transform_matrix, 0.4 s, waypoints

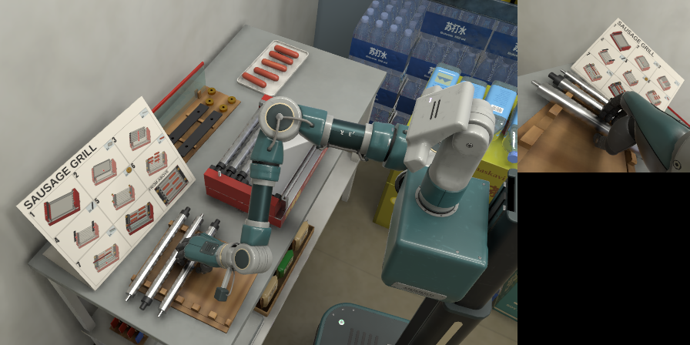R 554 99 31, 36 -5 -93, 92 -12 36, 31, tips 15 23 124, 21 69 125, 4 69 125, -12 69 121, -28 71 110. Base. Camera 215 621 1196, 18 -58 -79, -95 -30 1
matrix: 0.132 0.924 0.358 0.554 0.991 -0.124 -0.046 0.099 0.002 0.361 -0.933 0.031; gripper: 0.031; thumb: 0.015 0.023 0.124; index: 0.021 0.069 0.125; middle: 0.004 0.069 0.125; ring: -0.012 0.069 0.121; little: -0.028 0.071 0.110
base: 0.000 0.000 0.000

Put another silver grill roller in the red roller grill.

matrix: 0.135 0.922 0.362 0.556 0.991 -0.125 -0.050 0.098 0.000 0.365 -0.931 0.029; gripper: 0.006; thumb: 0.017 0.045 0.119; index: 0.021 0.058 0.123; middle: 0.004 0.063 0.123; ring: -0.012 0.063 0.121; little: -0.027 0.065 0.110
